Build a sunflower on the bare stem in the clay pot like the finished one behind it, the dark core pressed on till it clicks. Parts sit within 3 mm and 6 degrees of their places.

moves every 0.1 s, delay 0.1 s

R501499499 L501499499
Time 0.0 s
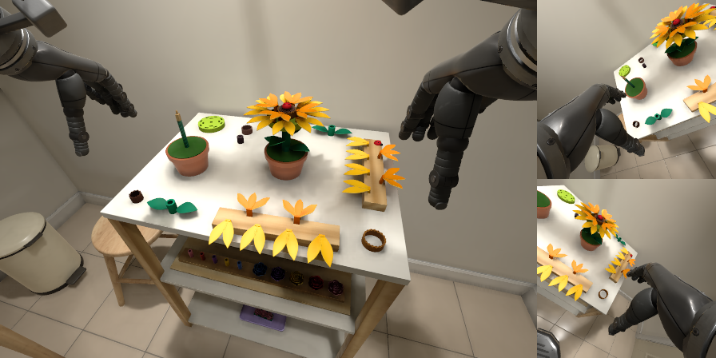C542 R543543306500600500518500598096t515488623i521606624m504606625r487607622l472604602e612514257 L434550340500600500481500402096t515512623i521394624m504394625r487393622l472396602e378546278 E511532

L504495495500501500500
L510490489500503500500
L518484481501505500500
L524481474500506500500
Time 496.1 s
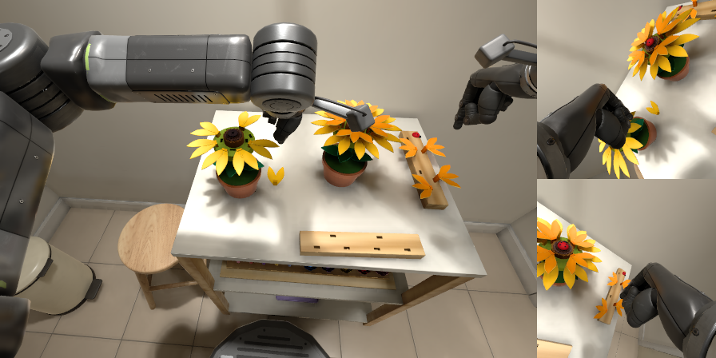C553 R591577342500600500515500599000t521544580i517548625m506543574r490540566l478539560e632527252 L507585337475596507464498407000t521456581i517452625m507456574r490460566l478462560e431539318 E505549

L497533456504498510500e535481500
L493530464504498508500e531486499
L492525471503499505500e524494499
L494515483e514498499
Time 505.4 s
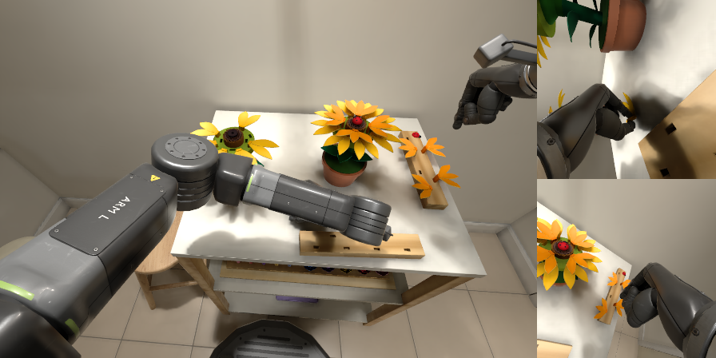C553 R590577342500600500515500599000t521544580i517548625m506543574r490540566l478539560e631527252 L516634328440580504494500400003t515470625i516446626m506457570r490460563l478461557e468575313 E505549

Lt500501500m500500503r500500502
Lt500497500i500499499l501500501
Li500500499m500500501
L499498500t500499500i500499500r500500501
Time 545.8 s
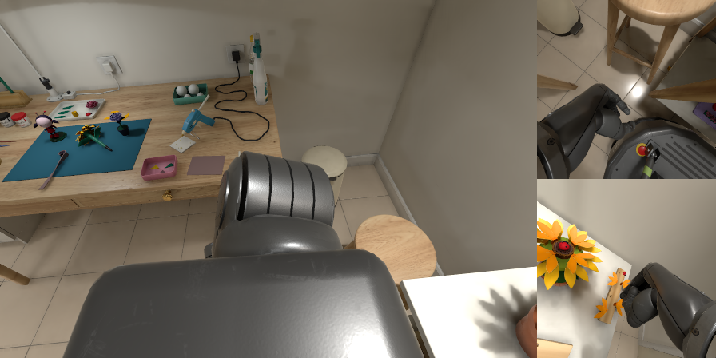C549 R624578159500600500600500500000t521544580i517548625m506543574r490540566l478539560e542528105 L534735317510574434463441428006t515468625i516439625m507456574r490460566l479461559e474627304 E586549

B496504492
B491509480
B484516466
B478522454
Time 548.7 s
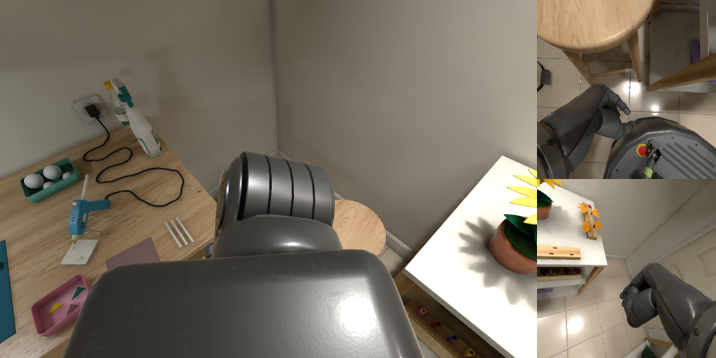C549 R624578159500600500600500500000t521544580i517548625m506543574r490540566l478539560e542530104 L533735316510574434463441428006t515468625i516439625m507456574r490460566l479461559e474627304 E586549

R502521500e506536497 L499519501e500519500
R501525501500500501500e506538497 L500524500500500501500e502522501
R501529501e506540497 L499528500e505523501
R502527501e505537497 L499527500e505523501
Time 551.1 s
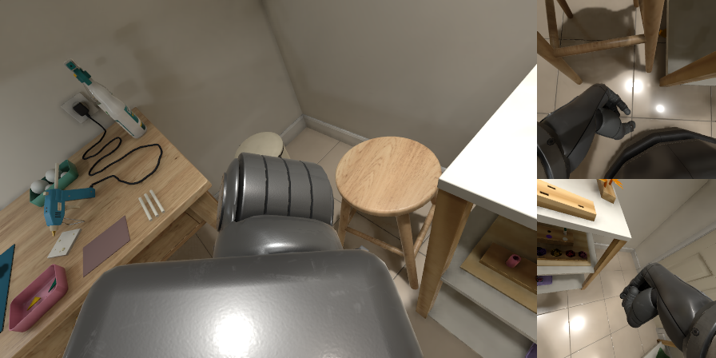C546 R585570157499600500600501500000t521544580i517548625m506543574r490540566l478539560e515545097 L490726314509575434465441428006t515468625i516439625m507456574r490460566l479461559e435613303 E586549

R499517500e510534500 L502519500e499520502
R498513500500500499500e512534501 L502515500e497518502
R498507500e510526501 L503510500500500499500e498513502
R498502501e507516501 L503505500e499507502
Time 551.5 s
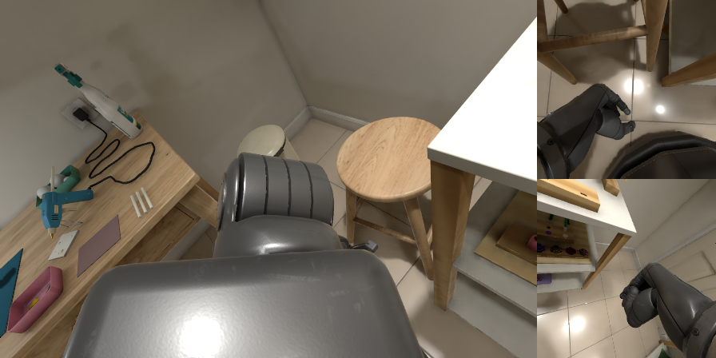C543 R575563156500600500600500500000t521544580i517548625m506543574r490540566l478539560e510545096 L481719313509575434465441428006t515468625i516439625m507456574r490460566l479461559e425607303 E586549

R498497501e503505500 L503500501
Re501502500
hold
hold
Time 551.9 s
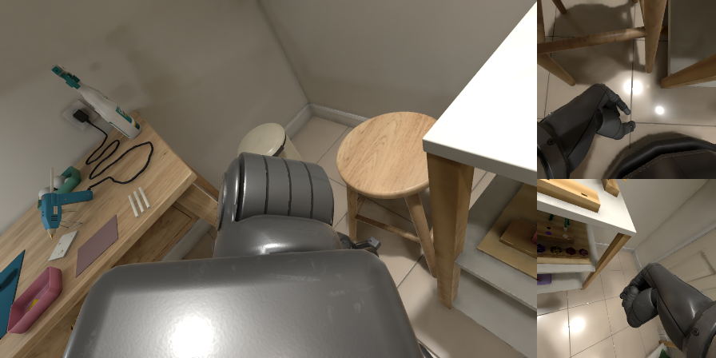C543 R573561156500600500600500501000t521544580i517548625m506543574r490540566l478539560e511547096 L481718313510575434464441428006t515468625i516439625m507456574r490460566l479461559e423607303 E586549

hold
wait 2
L500499498499499500500
L502497496499498501500
L504495494499497502500e498499499
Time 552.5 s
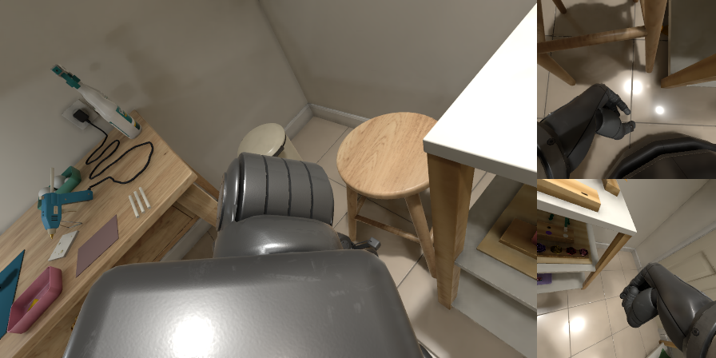C543 R573561156500600500600500501000t521544580i517548625m506543574r490540566l478539560e511547096 L481718313510574434465441428006t515468625i516439625m507456574r490460566l479461559e424607303 E586549

L506493494499496503500e497498501
L507491494499494504500e497498501
L509490494500493505500e497498498
L510488494501492505500e497497498
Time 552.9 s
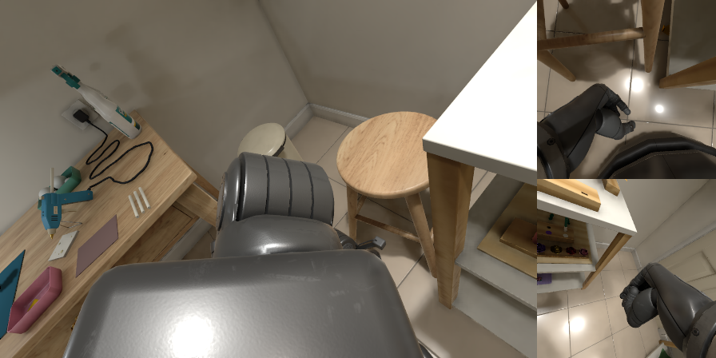C543 R573561156500600500600500501000t521544580i517548625m506543574r490540566l478539560e511547096 L483715310511574434471439426006t515468625i516439625m507456574r490460566l479461559e422606302 E586549

L511486497503490505500e496497498
L512484500505488504500e496497498
L513483503506486503500e496497497
L515480505508484501500e496496497
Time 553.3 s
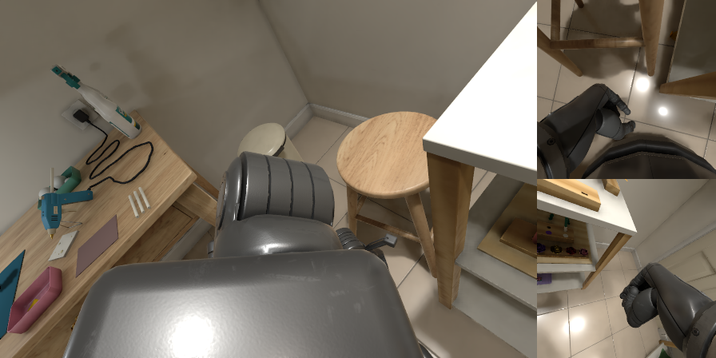C543 R573561156500600500600500501000t521544580i517548625m506543574r490540566l478539560e511547096 L488710309515578439486440421006t515468625i516439625m507456574r490460566l479461559e421605301 E586549

L516478508509483500500e496497498
L517476511510483498500e496497498
L517475512510483496500e496497498
L517473513510483494500e497497497
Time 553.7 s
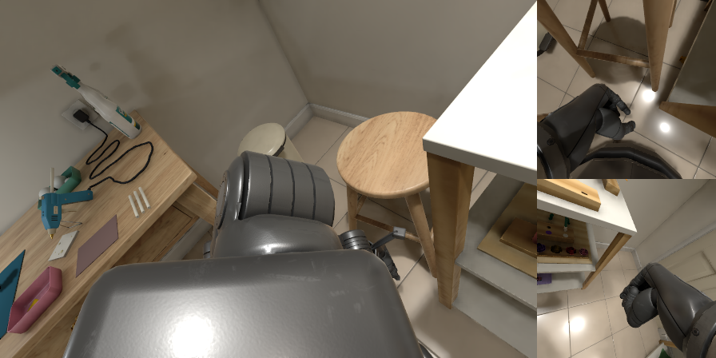C543 R573561156500600500600500501000t521544580i517548625m506543574r490540566l478539560e511547096 L494701313527584454505451413006t515468625i516439625m507456574r490460566l479461559e419603300 E586549

L516474513509484493500e497497497
L514475512508486492500e498498498
L511478510507488493500e497498498
L508482507506490494500e498499498
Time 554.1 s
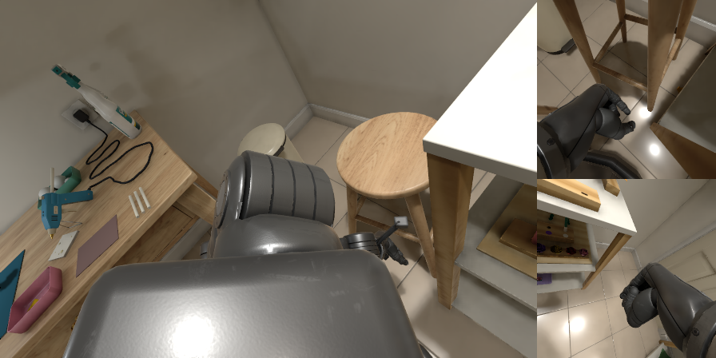C543 R573561156500600500600500501000t521544580i517548625m506543574r490540566l478539560e511547096 L502691319543586473521461410006t515468625i516439625m507456574r490460566l479461559e418603299 E586549

L507486505504493495500e499499499
L503492503
L501497502500499499500
hold
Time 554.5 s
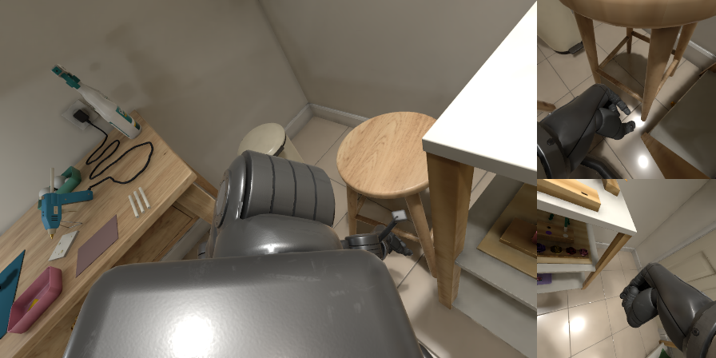C543 R573561156500600500600500501000t521544580i517548625m506543574r490540566l478539560e511547096 L505685321551584483527465410006t515468625i516439625m507456574r490460566l479461559e417602299 E586549

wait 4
L499500500
hold
hold
hold
L499500499500499500500
L496500493497496500500e499500497
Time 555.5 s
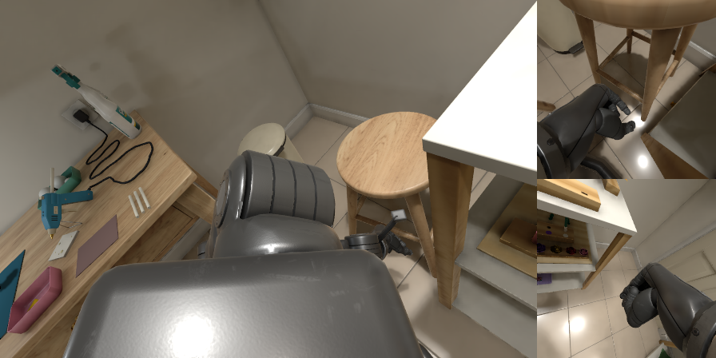C543 R573561156500600500600500501000t521544580i517548625m506543574r490540566l478539560e511547096 L505685322551584483528465411006t515468625i516439625m507456574r490460566l479461559e417602299 E586549

L490500479492488502500e498499495
L482499461485479505500e496498490
L476496445480472508500e496498485
L471493436478469511500e495497483
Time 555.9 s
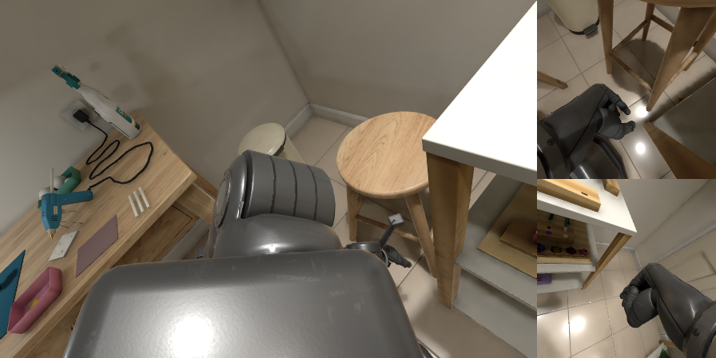C543 R573561156500600500600500501000t521544580i517548625m506543574r490540566l478539560e511547096 L500685311551584481547455424006t515468625i516439625m507456574r490460566l479461559e416601296 E586549

L469488435480470513500e495496484
L472485444483475513500e496497487
L480487460488482510500e497498491
L490492479493491506500e499500496
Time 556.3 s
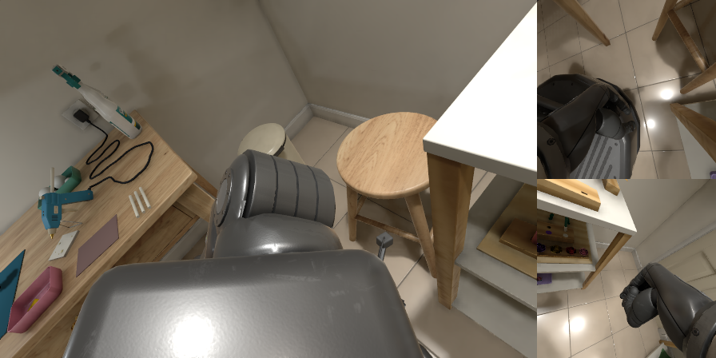C543 R573561156500600500600500500000t521544580i517548625m506543574r490540566l478539560e511547096 L488680287544587478578451461006t515468625i516439625m507456574r490460566l479461559e414600290 E586549

hold
hold
hold
hold
hold
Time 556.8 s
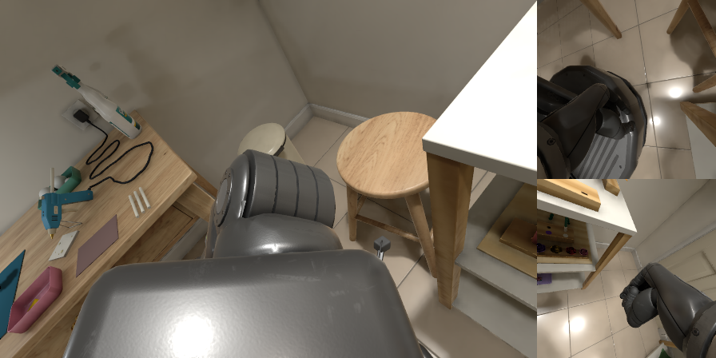C543 R573561157500600500600500501000t521544580i517548625m506543574r490540566l478539560e511547096 L487679283543588477581452467006t515468625i516439625m507456574r490460566l479461559e414600289 E586549

L499500500 B502508494
B505522483
B508538471
B511549463
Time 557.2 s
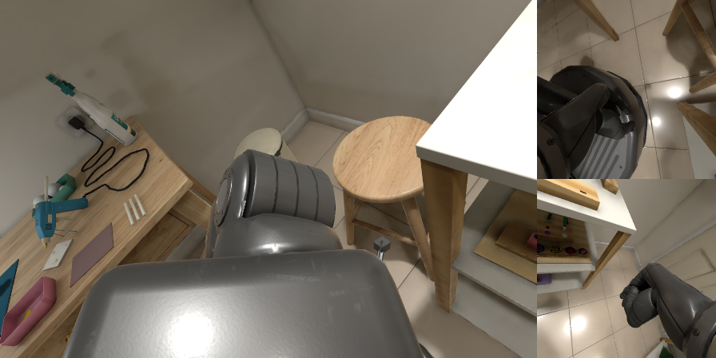C543 R573561157500600500600500500000t521544580i517548625m506543574r490540566l478539560e512547096 L487679284542588477581452466006t515468625i516439625m507456574r490460566l479461559e413600288 E586549

B513556458
L500499500 B513557456
B512553459
B510543466
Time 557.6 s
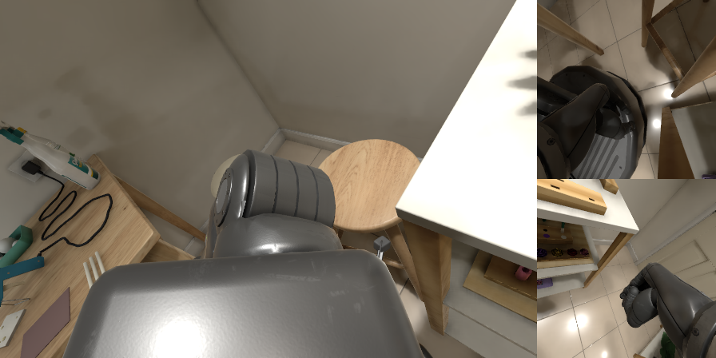C543 R573561157500600500600500501000t521544580i517548625m506543574r490540566l478539560e513547094 L487679283542588477581452467006t515468625i516439625m507456574r490460566l479461559e413600285 E586549

B507531476
B503516488
hold
hold
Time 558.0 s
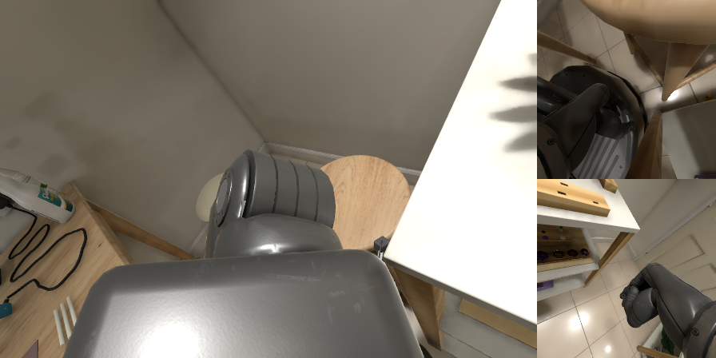C543 R573561156500600500600500501000t521544580i517548625m506543574r490540566l478539560e511547095 L486679283542588477581452467006t515468625i516439625m507456574r490460566l479461559e414600287 E586549

R499499499
hold
hold
hold
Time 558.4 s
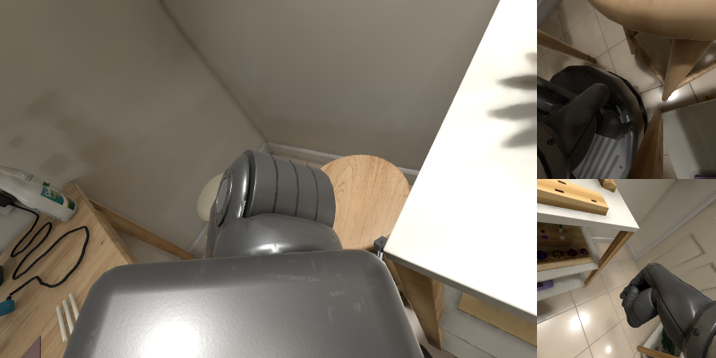C543 R573561156500600500600500501000t521544580i517548625m506543574r490540566l478539560e511547096 L487679283542588477581452466006t515468625i516439625m507456574r490460566l479461559e414600289 E586549

hold
hold
B499505497
B497514490
B495520485
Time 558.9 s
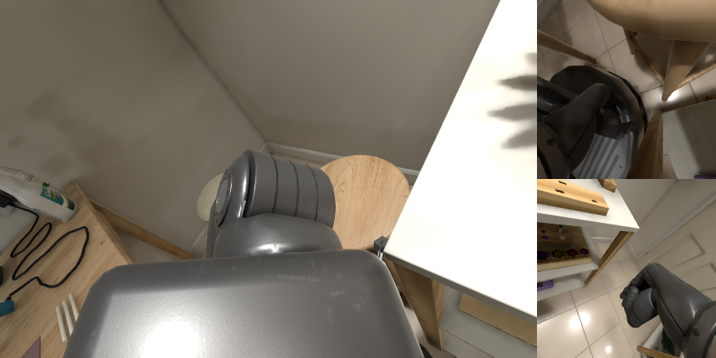C543 R573561156500600500600500500000t521544580i517548625m506543574r490540566l478539560e510547097 L487679284542588477581452466006t515468625i516439625m507456574r490460566l479461559e414600289 E586549

B496516488
hold
hold
hold
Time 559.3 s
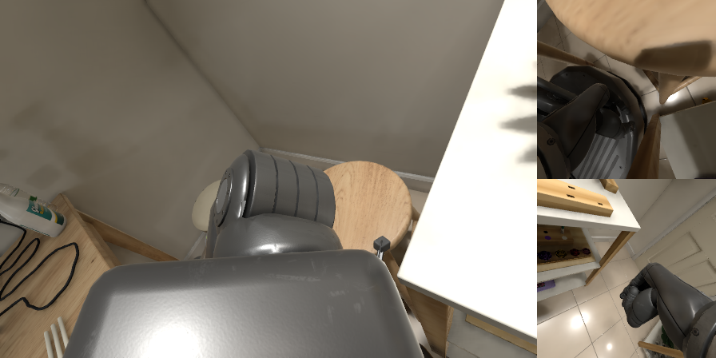C543 R573560156500600500600500501000t521544580i517548625m506543574r490540566l478539560e512547095 L487679283543587477581452467006t515468625i516439625m507456574r490460566l479461559e414600288 E586549

hold
hold
hold
hold
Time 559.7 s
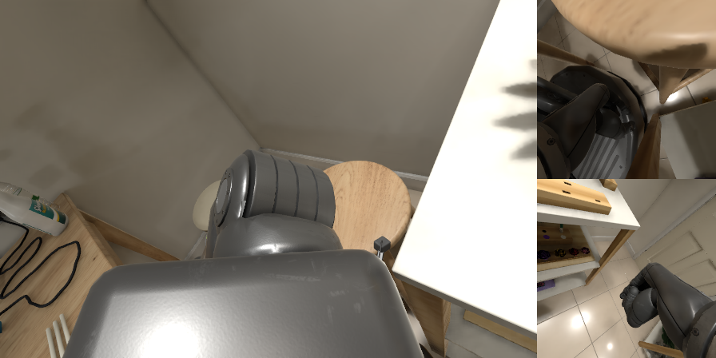C543 R573561156500600500600500500000t521544580i517548625m506543574r490540566l478539560e511547096 L487679283542588477581452466006t515468625i516439625m507456574r490460566l479461559e414600289 E586549

hold
L508503501500501496500
L517506503501502492500
L526509505501503489500
L530510505501504487500t500501500i500499500e509509507
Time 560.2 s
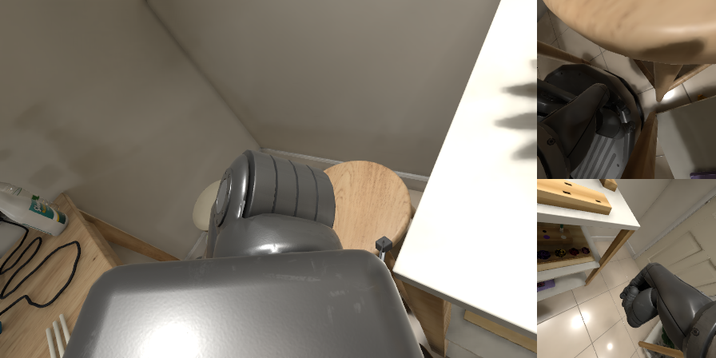C543 R573561156500600500600500500000t521544580i517548625m506543574r490540566l478539560e511547096 L490680284546585477578448465006t515468625i516439625m507456574r490460566l479461559e415601289 E586549

L531510506502504486500e509509508
L531509507503505486500t500502500i500498500e510509507
L531509507503505487500e511510506
L532510507504506486500t500502500i499498500e512511507
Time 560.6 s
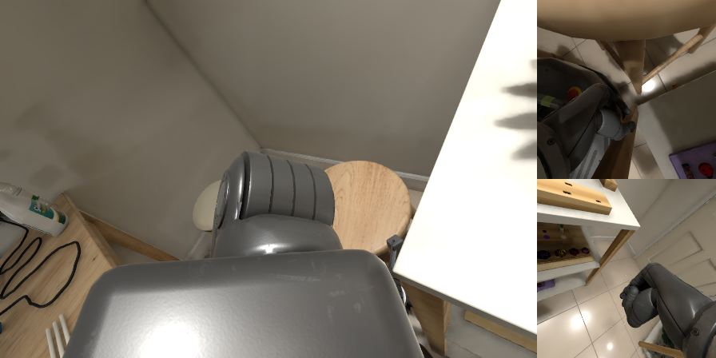C543 R573561156500600500600500501000t521544580i517548625m506543574r490540566l478539560e511547096 L503684286560576476565436459007t515469625i516438625m507456574r490460566l479461559e418605291 E586549

L530512509505507487500
L529513511506508488500i499498500
L524512513506506491500
L517512512506505494500i500499500
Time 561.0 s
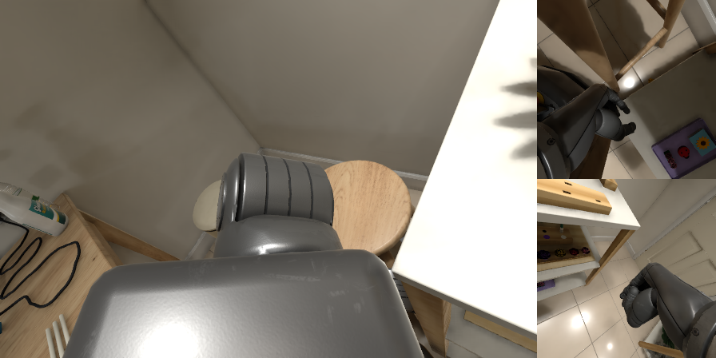C543 R573561156500600500600500501000t521544580i517548625m506543574r490540566l478539560e511547096 L516689289570566474549429449010t515471625i515436625m507456574r490460566l479461559e423609294 E586549

L509507508
hold
hold
hold
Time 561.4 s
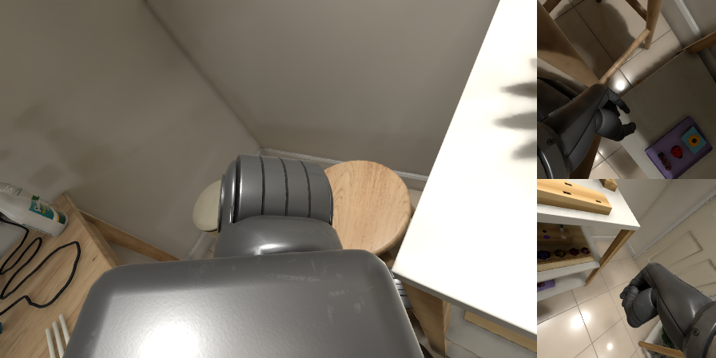C543 R573560156500600500600500501000t521544580i517548625m506543574r490540566l478539560e511547096 L521692292573564475542429443010t515471625i515436625m507456574r490460566l479461559e426611295 E586549

hold
L505503506503501496500t500501500i500499500
L511506511507503492500
L515507514510504490500t500501500e506505497
L515507514510505490500t501501500i500499500e507505496
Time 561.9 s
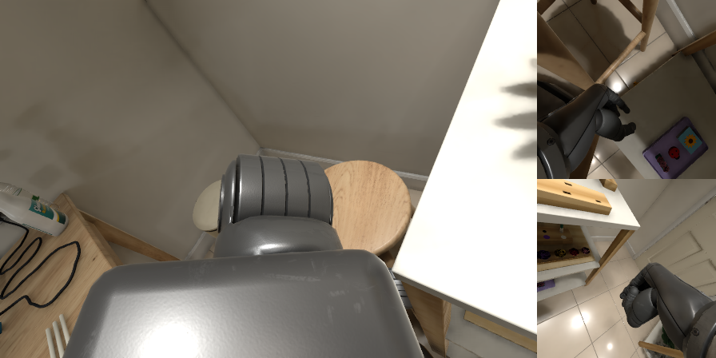C543 R573561156500600500600500501000t521544580i517548625m506543574r490540566l478539560e511547096 L523693295575561476538430440011t515471625i515435625m507456574r490460566l479461559e427612294 E586549

L514507513511507490500e507505495
L512507511511509491500t500501500i500498500e507505493
L510507509511510493500
L509506507511510495500t500501500
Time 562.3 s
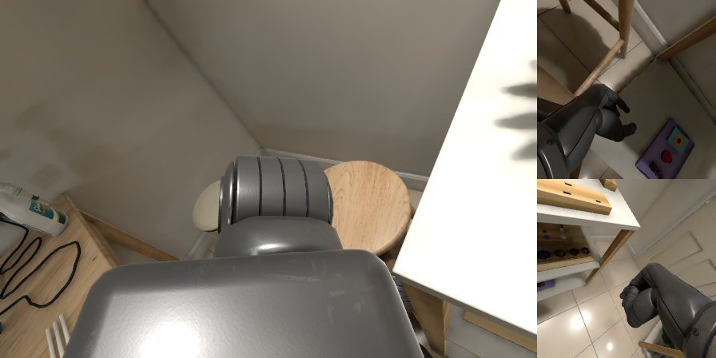C543 R573561156500600500600500501000t521544580i517548625m506543574r490540566l478539560e511547096 L529696300581554477522436426012t515472625i515434625m507456574r490460566l479461559e430614293 E586549

L507507505511511497500
L506507504511512498500t500501500
L505507503511512499500
L505506502511511499500t500501500i500499500
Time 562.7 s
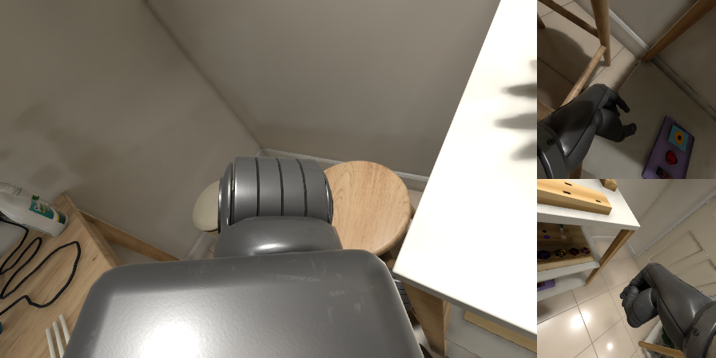C543 R573561156500600500600500501000t521544580i517548625m506543574r490540566l478539560e511547096 L533700302580554473506448415014t515473625i515433625m507456574r490460566l479461559e433616290 E586549

L505506500511511500500
L505506500511512501500t500501500
L505506500511512501500e506504502
L505505500511512501500t500501500
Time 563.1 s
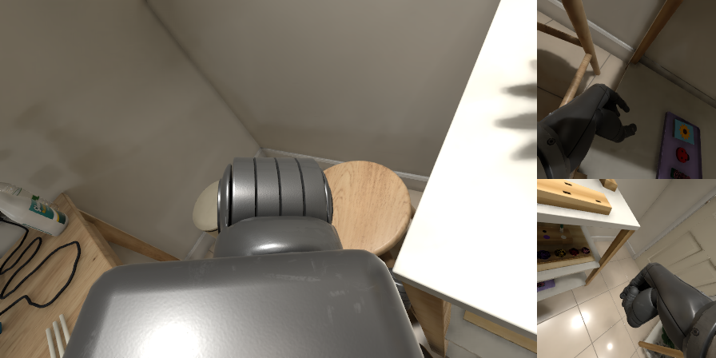C543 R573561156500600500600500501000t521544580i517548625m506543574r490540566l478539560e510547096 L535702302575558469491461408015t515474625i515432625m507456574r490460566l479461559e435618288 E586549

L506504499511511501500i500499500
L506504500511511502500t500501500
L506504500512511502500
L507504500512511502500t500501500
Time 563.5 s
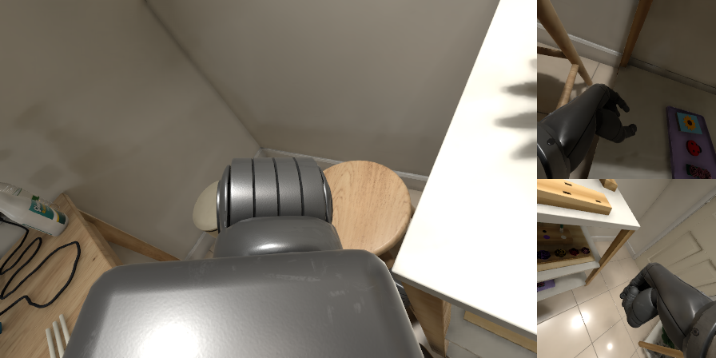C543 R573561156500600500600500501000t521544580i517548625m506543574r490540566l478539560e510547096 L536705302568565466477476406016t515475625i516432625m507456574r490460566l479461559e438619288 E586549

L509503499512510502500
L509504499513510503500t500501500i499499500e509504505
L509503498513510503500e510503511
L509503498513509502500t500501500e510503515
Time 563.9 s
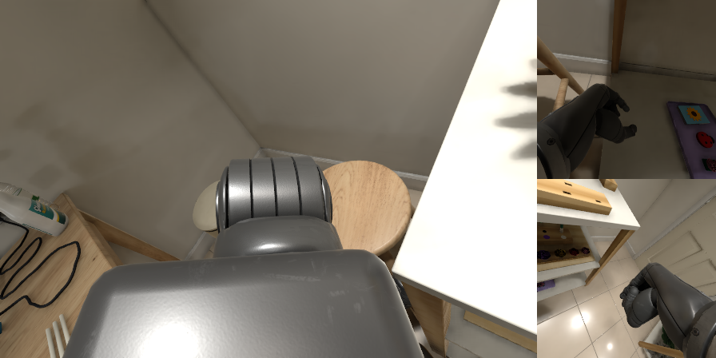C543 R573561156500600500600500501000t521544580i517548625m506543574r490540566l478539560e510547096 L539707301561573469463491407017t515476625i515431625m507456574r490460566l479461559e441621288 E586549

L510503499513509502500i500499500e511504512
L510503499513508503500e511504512
L510501500514508503500i500499500e511503514
L509501501514508503500t500501500i500499500e512502516
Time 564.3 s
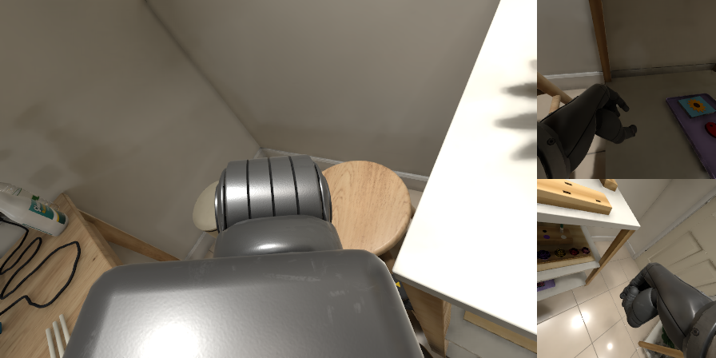C543 R573561156500600500600500501000t521544580i517548625m506543574r490540566l478539560e510547096 L543709301555580476452507413018t515476625i515430625m507456574r490460566l479461559e445623294 E586549

L508501503514507503500e513502516
L508500503513506503500e513502515
L505500502509504502500
hold
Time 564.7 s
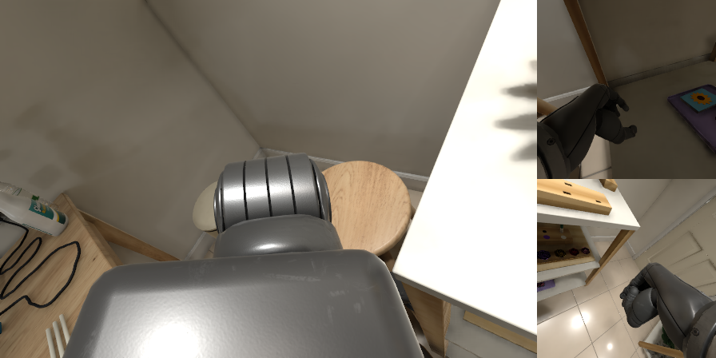C543 R573561156500600500600500501000t521544580i517548625m506543574r490540566l478539560e510547096 L547710302549586487443521421019t515477625i515429625m507456574r490460566l479461559e450624300 E586549

hold
hold
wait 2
L499500501501501501500
L499501503503501502500
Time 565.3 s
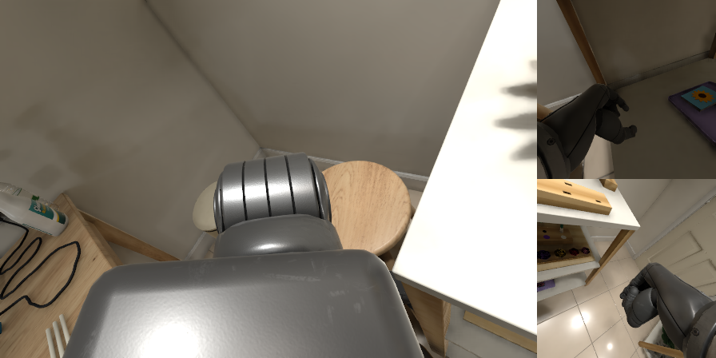C543 R573561156500600500600500501000t521544580i517548625m506543574r490540566l478539560e510547096 L547710302548587489441523422019t515477625i515429625m507456574r490460566l479461559e451624300 E586549

L499503506506502504500
L498506509510503507500e503502492
L496508512514505509500e503503488
L494509513516506512500e503503487
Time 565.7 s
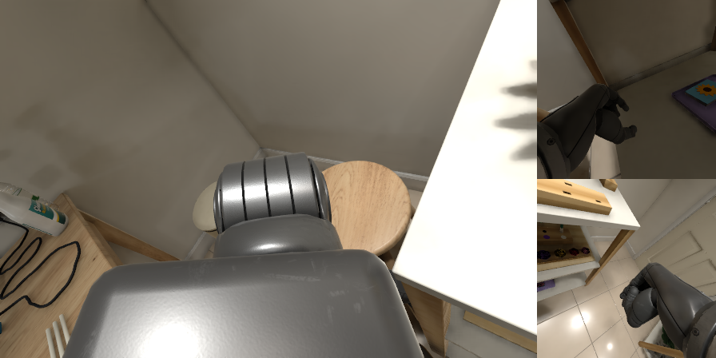C543 R573561156500600500600500501000t521544580i517548625m506543574r490540566l478539560e510547096 L547711305543590496438526426019t515477625i515429625m507456574r490460566l479461559e452624299 E586549

L492511515517506514500e505504487
L490512515518507516500e506504486
L486513515519508519500e506503485
L484512514518509520500e506503484
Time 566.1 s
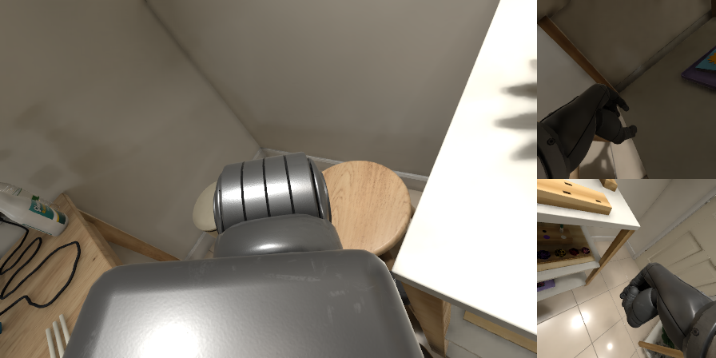C543 R573561156500600500600500501000t521544580i517548625m506543574r490540566l478539560e510547096 L543716311526596514426529439019t515477625i515429625m507456574r490460566l479461559e453625294 E586549

L483512512517509520500e506502484
L482512510515509520500e506502485
L483510508513509520500e506502486
L484509505510508518500e505502487
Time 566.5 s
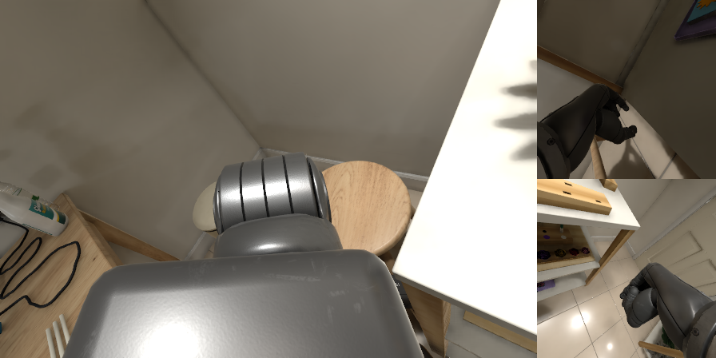C543 R573561156500600500600500501000t521544580i517548625m506543574r490540566l478539560e510547096 L535722317502593536413519455019t515477625i515429625m507456574r490460566l479461559e456627288 E586549

L485507504508507515500e504501489
L487506503506506512500e503501492
L492504501504505508500e503501494
L496502500502502505500
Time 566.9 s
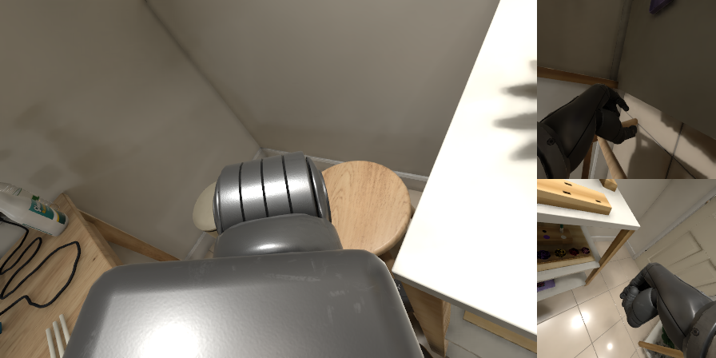C543 R573561156500600500600500500000t521544580i517548625m506543574r490540566l478539560e510547096 L529725320486587547406504466019t515477625i515429625m507456574r490460566l479461559e457627284 E586549

L499500500501501502500
hold
hold
hold
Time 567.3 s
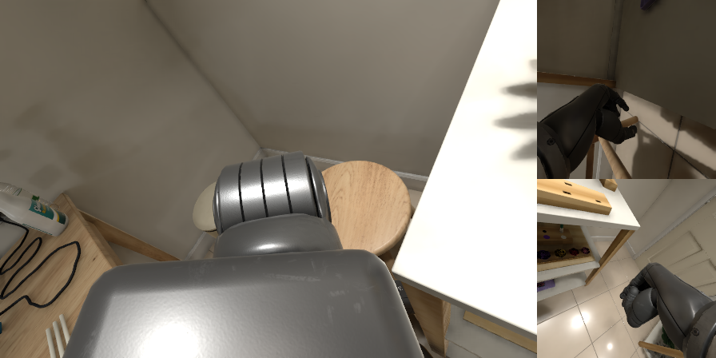C543 R573561156500600500600500501000t521544580i517548625m506543574r490540566l478539560e510547096 L528725320484585550405500468019t515477625i515429625m507456574r490460566l479461559e458627283 E586549

L499500502
L497504505499499503500
L493510511499498508500
L490515515498497512500
L487518517495497515500
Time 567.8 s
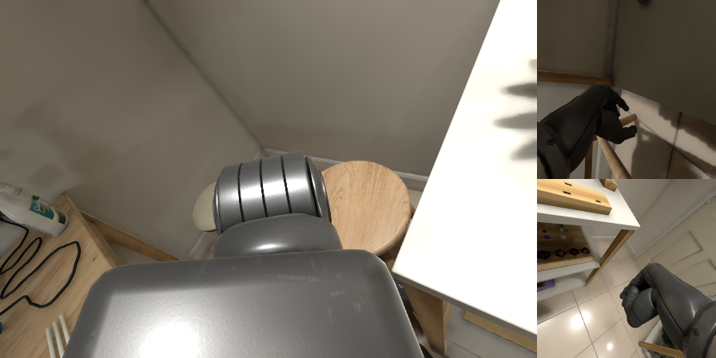C543 R573561156500600500600500501000t521544580i517548625m506543574r490540566l478539560e510547096 L526727322479585549406496467019t515477625i515429625m507456574r490460566l479461559e460627283 E586549

L487520515493496517500e525504508
L487520510490497517500e528503507
L489518504488498515500e527502506
L493514500488499512500e524501507
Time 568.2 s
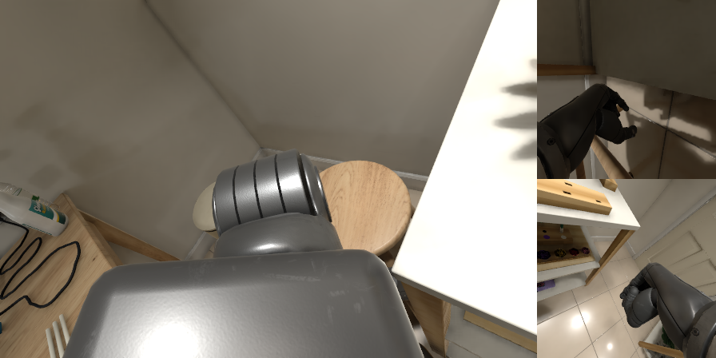C543 R573561156500600500600500501000t521544580i517548625m506543574r490540566l478539560e510547096 L520735327458581540411472464019t515477625i515429625m507456574r490460566l479461559e469629286 E586549

L496511497489499509500e520501506
L499506497492500505500e515500505
L500502498495500502500e508499503
L500500499498500501500
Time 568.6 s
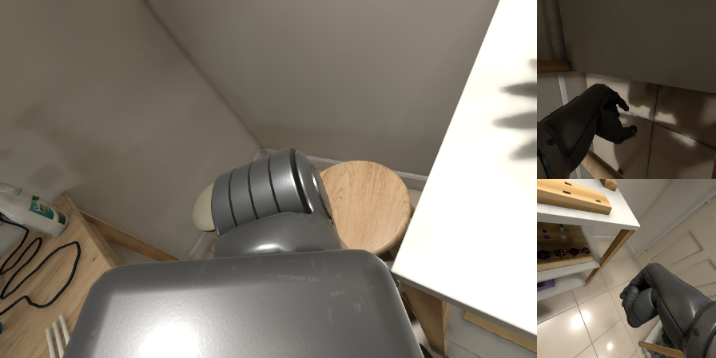C543 R573561156500600500600500501000t521544580i517548625m506543574r490540566l478539560e510547096 L517740326447580527416455469019t515477625i515429625m507456574r490460566l479461559e477629289 E586549

hold
hold
hold
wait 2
L502499500499494499500t501504500i500496500
